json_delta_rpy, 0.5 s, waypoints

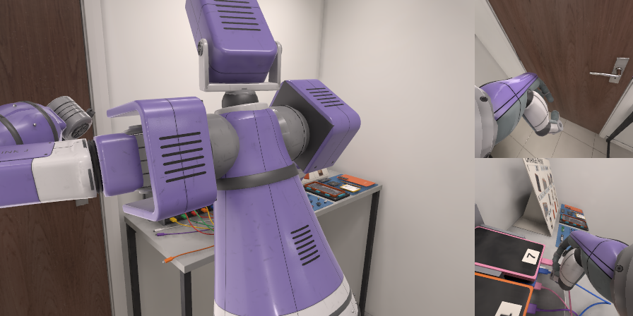R 535 -424 952, 29 -3 -96, -16 -99 -1, 0, tips 16 43 105, 20 53 108, 7 44 64, -10 42 57. L 418 261 1133, 24 -25 -94, -71 -71 0, 12, tips 18 -28 106, 18 -66 108, 6 -44 74, -10 -40 66. Base. Camera -469 435 1428, 74 -62 -27, -64 -77 1

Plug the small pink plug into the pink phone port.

{"right": {"position": {"x": -2.9, "y": -0.9, "z": 0.7}, "rotation": {"roll": 0.0, "pitch": -0.2, "yaw": 5.6}, "grip": 0.12, "thumb": {"thumb_x": 1.6, "thumb_y": -14.6, "thumb_z": 0.5}, "index": {"index_x": -2.4, "index_y": 13.4, "index_z": -0.3}, "middle": {"middle_x": -0.6, "middle_y": 0.0, "middle_z": 9.5}, "ring": {"ring_x": 0.0, "ring_y": -2.0, "ring_z": 8.1}}, "left": {"position": {"x": 1.5, "y": 0.2, "z": -0.7}, "rotation": {"roll": 0.0, "pitch": 0.1, "yaw": 0.0}, "thumb": {"thumb_x": 0.1, "thumb_y": 0.4, "thumb_z": 0.6}, "index": {"index_x": 0.0, "index_y": -0.2, "index_z": -0.6}, "middle": {"middle_x": 0.0, "middle_y": -0.3, "middle_z": 0.1}, "ring": {"ring_x": 0.0, "ring_y": 0.0, "ring_z": 0.1}}, "base": {"forward": 0.3, "left": 0.0, "turn_left": 0.0}}
